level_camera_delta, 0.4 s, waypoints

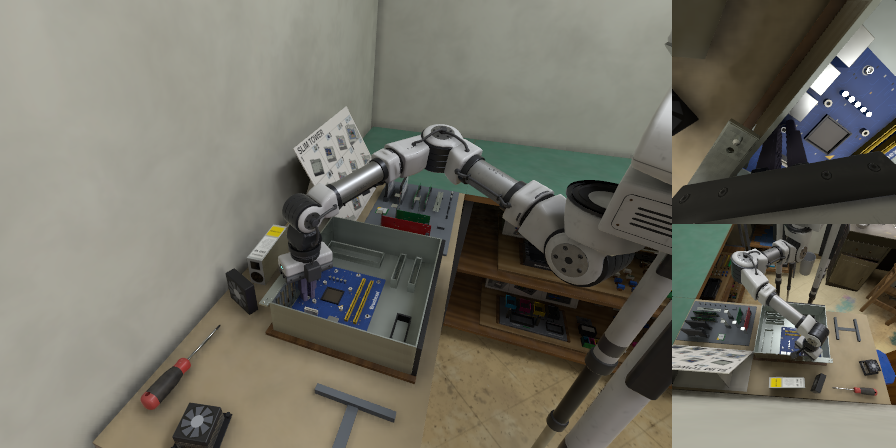R -67 605 601, 0 100 0, 87 0 49, 8. Base. Camera 623, 0 56 83, 100 0 0

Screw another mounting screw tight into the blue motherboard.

R500501500500500500515 B500500500
